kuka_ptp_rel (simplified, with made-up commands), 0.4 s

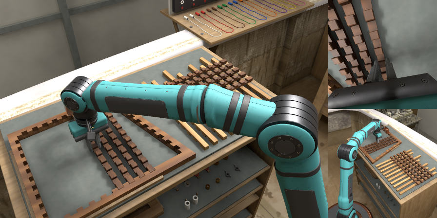R joints -50 17 83 0 79 36, 552 591 33, 0 0 -100, -25 97 0, 17. Camera -142 564 788, 70 -22 -67, -32 -95 -2

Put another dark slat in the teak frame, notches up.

PTP_REL {A1 0.03, A2 0.02, A3 -0.04, A4 0.04, A5 0.12, A6 -0.06}
GRIP(29.2)
